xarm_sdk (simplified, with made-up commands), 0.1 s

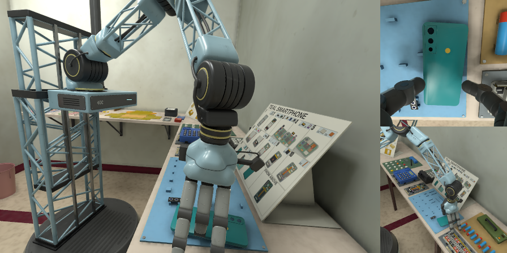R 692 -343 42, -6 6 -100, 11 -99 -7, 62, tips 0 -43 168, 30 123 159, 0 41 171, -30 125 157. Camera 740 -684 314, -25 94 -22, 96 27 6
arm.set_servo_cartesian([691.7, -342.8, 41.5, -176.2, 3.3, 6.4])
arm.set_gripper_position(343)
arm.move_thumb(0.0, -43.4, 168.4)
arm.move_index(30.3, 123.1, 158.5)
arm.move_middle(0.0, 41.4, 170.8)
arm.move_ring(-30.3, 124.6, 156.8)

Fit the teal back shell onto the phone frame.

arm.set_servo_cartesian([692.1, -341.5, 31.3, -176.0, 3.8, 6.1])
arm.set_gripper_position(342)
arm.move_thumb(0.0, -43.6, 168.3)
arm.move_index(30.3, 124.5, 157.6)
arm.move_middle(0.0, 41.3, 170.6)
arm.move_ring(-30.3, 125.4, 156.5)
